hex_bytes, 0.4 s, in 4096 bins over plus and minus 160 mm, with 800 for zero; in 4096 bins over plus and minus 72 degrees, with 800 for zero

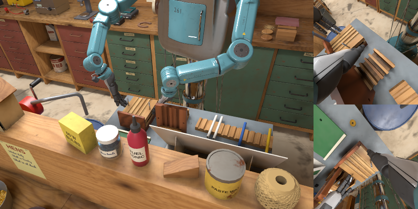R -166 688 902, 92 31 -24, -24 94 25, 25, tips 55 104 74, 27 139 101, 5 149 106. L 38 749 829, 49 87 -10, 77 -48 -41, 32, tips 56 -104 74, 26 -143 97, 4 -159 93. Base. Camera 835, -4 64 77, 100 6 0

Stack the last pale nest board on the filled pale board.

7BE711735800800800B2C8008008007FD8397C97F18237DB81F8F2735800800800A8D8008008008008008007FF84086B800800800
